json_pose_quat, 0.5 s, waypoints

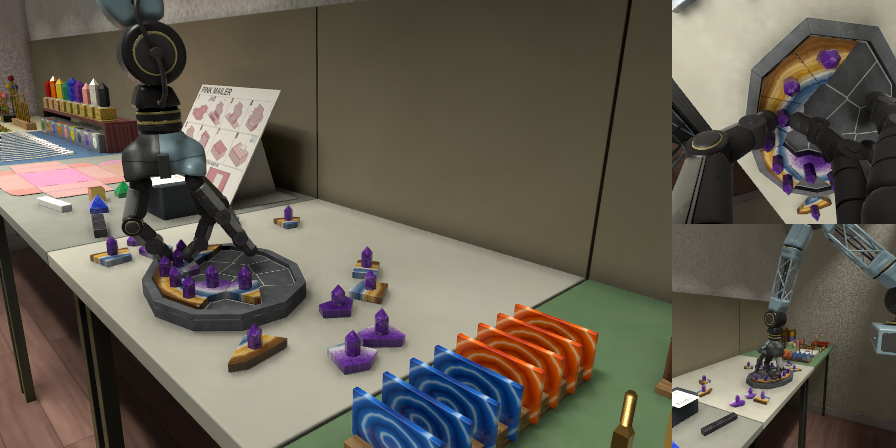R 608 61 907, 4 -2 -100, 90 -44 4, 11, tips 0 -19 175, 30 95 176, 0 16 178, -30 105 172. Base. Camera 279 -646 1171, 65 70 -29, 74 -68 1
{"arm": {"position": [0.608, 0.061, 0.907], "rotation": [0.019, 0.847, 0.531, 0.011], "gripper": 0.011, "thumb": [0.000, -0.019, 0.175], "index": [0.030, 0.095, 0.176], "middle": [0.000, 0.016, 0.178], "ring": [-0.030, 0.105, 0.172]}, "base": [0.000, 0.000, 0.000]}

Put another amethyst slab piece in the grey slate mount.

{"arm": {"position": [0.608, 0.061, 0.910], "gripper": 0.026, "thumb": [0.000, -0.028, 0.175], "index": [0.030, 0.106, 0.170], "middle": [0.000, 0.026, 0.178], "ring": [-0.030, 0.113, 0.167]}}
